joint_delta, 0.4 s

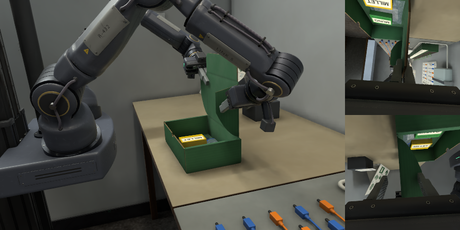R joints 9 45 -28 77 52 91 44, 515 -244 965, 0 87 -50, -100 0 0, 65. L joints -9 42 -1 90 52 55 64, 517 -39 1006, 0 -87 -50, 100 0 0, 3. Torso joints 508. Base. Camera 179 -904 1173, 22 93 -29, 97 -25 -8

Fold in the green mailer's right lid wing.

R496499501504499498501460 L498500501501500499500497 B500500500
